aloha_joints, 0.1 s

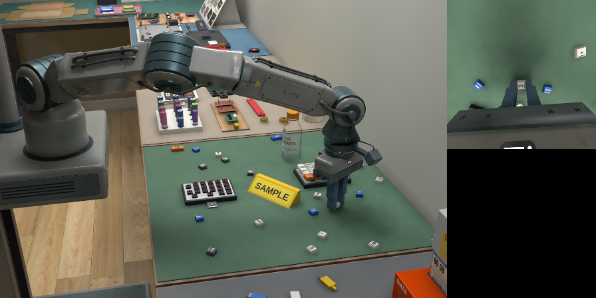R joints -133 -71 -129 61 -52 69 59, 664 -283 18, 0 0 -100, -86 -51 0, 16. Torso joints 478. Base. Camera 249 -1245 652, 15 88 -44, 98 -18 -2
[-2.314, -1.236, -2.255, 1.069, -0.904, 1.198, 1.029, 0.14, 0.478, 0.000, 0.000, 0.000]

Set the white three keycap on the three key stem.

[-2.285, -1.187, -2.242, 1.131, -0.886, 1.207, 1.069, 0.09, 0.478, 0.000, 0.000, 0.000]
